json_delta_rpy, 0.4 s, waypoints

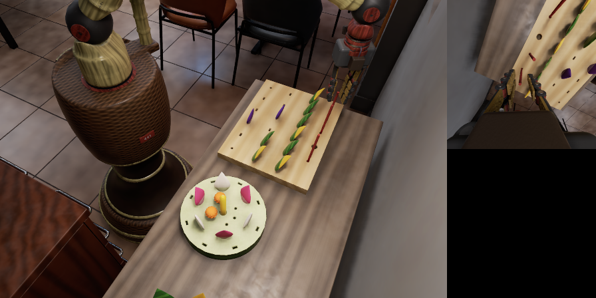R 626 454 970, 0 0 -100, -64 -77 0, 29. Base. Camera 935 -266 1640, -46 39 -80, 66 75 -1

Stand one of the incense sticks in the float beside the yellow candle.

{"arm": {"position": {"x": -0.8, "y": 0.3, "z": -0.4}, "grip": 0.06}, "base": {"forward": 0.1, "left": 0.1, "turn_left": 0.0}}
